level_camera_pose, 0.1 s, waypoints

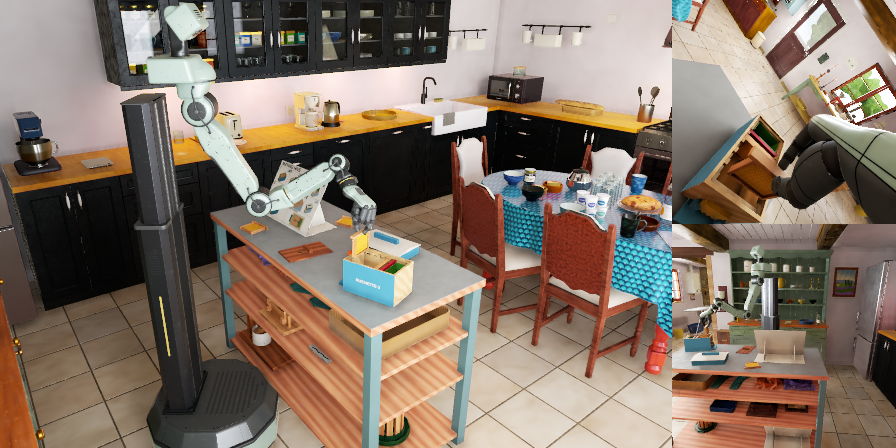R 90 767 1784, -12 96 -23, 79 -5 -62, 4, tips 20 41 148, 21 72 149, 8 54 76, -13 51 67. Base. Camera 1007, 0 39 92, 100 1 0
R523692696488596477579495438004t500500500i500500500m500500500r500500500 B500500500

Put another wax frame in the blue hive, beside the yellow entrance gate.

R523697696488596476579495438000t501510497i501490497m500499501r500499500
